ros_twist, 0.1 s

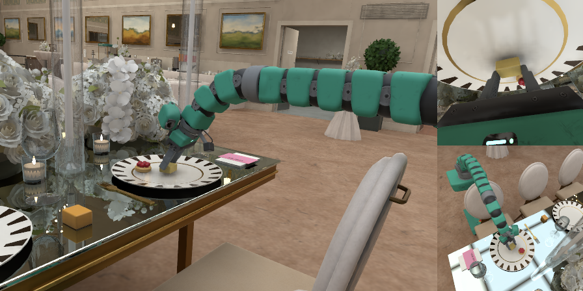R 911 50 35, 48 11 -87, -22 97 0, 46. Camera 241 805 334, 53 -82 -23, -83 -56 7

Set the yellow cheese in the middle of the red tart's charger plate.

twist: {linear: {x: 0.000, y: 0.000, z: -0.015}, angular: {x: 0.00, y: 0.00, z: 0.00}}
gripper: {position: 0.042}
